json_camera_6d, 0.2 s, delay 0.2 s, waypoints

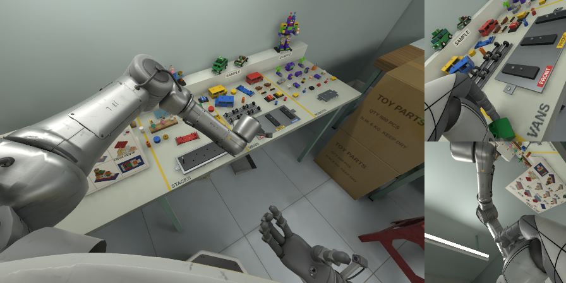R 164 163 334, -25 -72 -65, -75 -28 60, 104, tips 9 -10 133, 25 112 135, 7 113 135, -11 113 131. L 133 -7 853, 0 61 79, 0 79 -61, 16, tips 15 -27 134, 17 -69 135, 6 -47 80, -11 -44 71. Base. Camera 698, 0 -60 -80
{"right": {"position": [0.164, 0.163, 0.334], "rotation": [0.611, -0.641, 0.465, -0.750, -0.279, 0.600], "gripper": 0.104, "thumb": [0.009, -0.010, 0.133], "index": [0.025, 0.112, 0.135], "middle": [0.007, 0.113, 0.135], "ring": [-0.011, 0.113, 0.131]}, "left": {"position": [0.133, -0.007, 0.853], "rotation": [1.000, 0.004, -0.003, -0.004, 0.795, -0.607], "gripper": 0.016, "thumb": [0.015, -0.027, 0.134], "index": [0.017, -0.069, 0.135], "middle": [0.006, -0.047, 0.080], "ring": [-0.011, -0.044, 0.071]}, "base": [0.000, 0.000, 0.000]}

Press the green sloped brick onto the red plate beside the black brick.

{"right": {"position": [0.164, 0.163, 0.334], "rotation": [0.607, -0.646, 0.463, -0.752, -0.279, 0.598], "gripper": 0.104, "thumb": [0.009, -0.010, 0.133], "index": [0.025, 0.112, 0.135], "middle": [0.007, 0.113, 0.135], "ring": [-0.011, 0.113, 0.131]}, "left": {"position": [0.133, -0.007, 0.853], "rotation": [1.000, -0.004, 0.002, 0.004, 0.795, -0.606], "gripper": 0.001, "thumb": [0.019, -0.065, 0.119], "index": [0.023, -0.034, 0.118], "middle": [0.006, -0.048, 0.074], "ring": [-0.011, -0.044, 0.065]}, "base": [0.000, 0.000, 0.000]}
